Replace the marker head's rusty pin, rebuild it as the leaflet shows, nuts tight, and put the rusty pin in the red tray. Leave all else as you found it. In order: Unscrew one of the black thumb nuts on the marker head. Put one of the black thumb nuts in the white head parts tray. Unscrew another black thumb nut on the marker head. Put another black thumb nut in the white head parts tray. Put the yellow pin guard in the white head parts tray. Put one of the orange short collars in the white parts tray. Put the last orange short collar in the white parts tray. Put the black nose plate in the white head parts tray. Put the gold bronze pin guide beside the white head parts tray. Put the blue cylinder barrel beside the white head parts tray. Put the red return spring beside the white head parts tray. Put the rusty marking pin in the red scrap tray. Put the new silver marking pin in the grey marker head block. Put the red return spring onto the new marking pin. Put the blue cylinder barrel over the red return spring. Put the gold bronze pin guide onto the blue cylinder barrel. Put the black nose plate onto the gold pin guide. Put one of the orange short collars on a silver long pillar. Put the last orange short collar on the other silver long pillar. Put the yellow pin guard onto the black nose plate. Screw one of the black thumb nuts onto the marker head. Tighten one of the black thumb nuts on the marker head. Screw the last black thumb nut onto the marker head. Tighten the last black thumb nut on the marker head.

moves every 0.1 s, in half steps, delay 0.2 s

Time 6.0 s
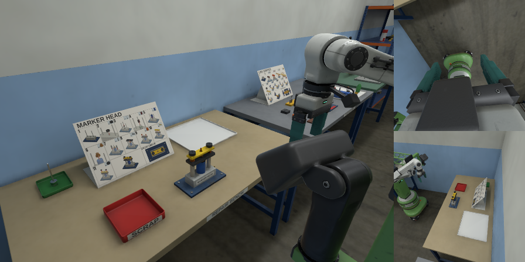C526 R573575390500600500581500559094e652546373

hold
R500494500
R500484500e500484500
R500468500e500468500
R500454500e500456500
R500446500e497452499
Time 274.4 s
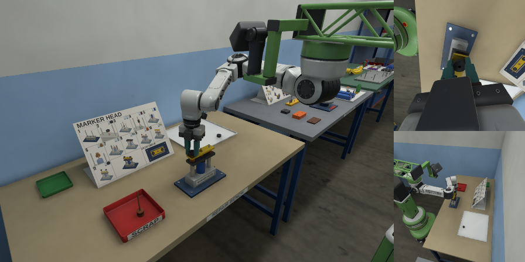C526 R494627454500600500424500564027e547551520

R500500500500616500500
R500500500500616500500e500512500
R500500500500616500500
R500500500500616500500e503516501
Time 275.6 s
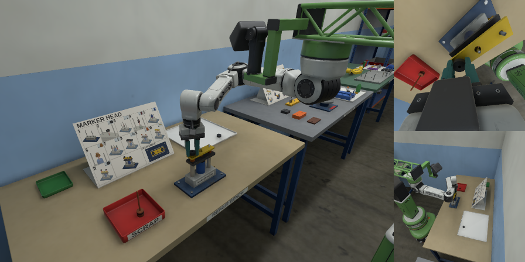C526 R494627454500600500600500504027e549561520

hold
R500500500500500500510
hold
hold
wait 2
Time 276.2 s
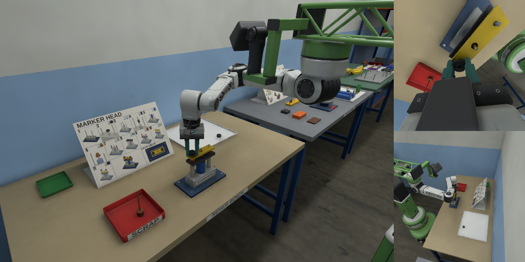C526 R494627454500600500600500502027e549561520

hold
R500500500500492500500
R500500500500454500500e497490499
R500498500500410500500
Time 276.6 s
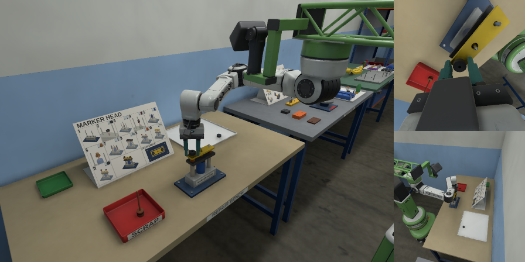C526 R494628454500600500600500504037e549561520

R500498500500388500500e498480501
R502500499500384500500
R500500500500384500500e498478501
R500500500500384500500
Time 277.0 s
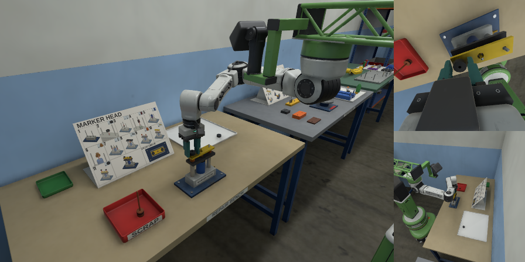C526 R494627454500600500572500570037e548557520

R500498500500384500500e497482499
R502498499500384500500
R502500499500384500500e497484499
R500500500500384500500
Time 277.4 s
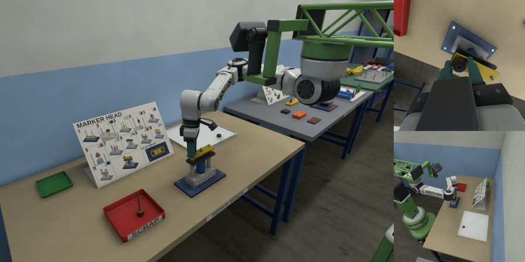C526 R494627454500600500495500600037e548554520

R499498498500384500500e497484497
R500500500500386500500
R500500500500384500500e497482497
R500498500500384500500
